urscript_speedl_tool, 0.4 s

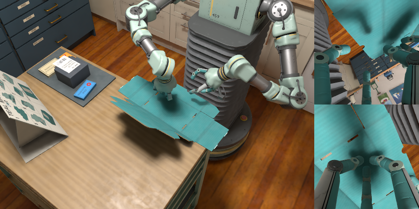R 33 982 883, 7 95 29, 98 -2 -19, 15, tips 0 -15 146, 13 8 147, -13 8 147. L 170 977 917, -62 74 25, -51 -15 -84, 74, tips 0 45 147, 39 -22 147, -38 -22 147. Base. Camera 1031, -1 77 64, 100 1 0

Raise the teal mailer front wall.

speedl(in_tool([0.001, -0.001, 0.000, 0.01, 0.01, 0.00]), a=5) # right
rq_move(228) # right
set_thumb([0.000, 0.000, 0.000]) # right
set_index([0.000, 0.000, 0.000]) # right
set_middle([0.000, 0.000, 0.000]) # right
speedl(in_tool([-0.001, -0.002, -0.002, 0.00, 0.00, 0.00]), a=5) # left
rq_move(121) # left
set_thumb([0.000, 0.000, 0.000]) # left
set_index([0.000, 0.000, 0.000]) # left
set_middle([0.000, 0.000, 0.000]) # left
set_base([0.000, 0.000, 0.000])
